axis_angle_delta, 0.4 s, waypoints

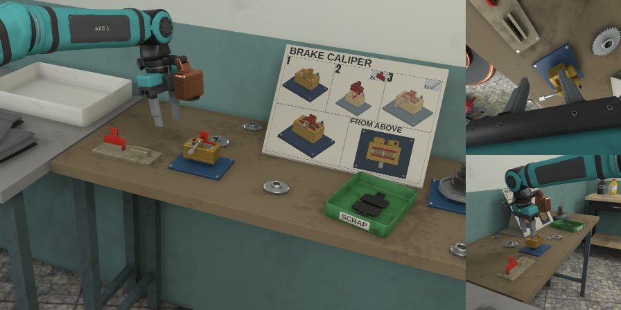R 561 -348 120, -12 -19 -98, 79 -61 2, 50. Camera -722 -552 699, 89 2 -46, 5 -100 5

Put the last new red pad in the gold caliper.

position: 1.0 7.4 -0.1; rotation: -0.14 0.02 0.99 56.3; gripper: 5.2
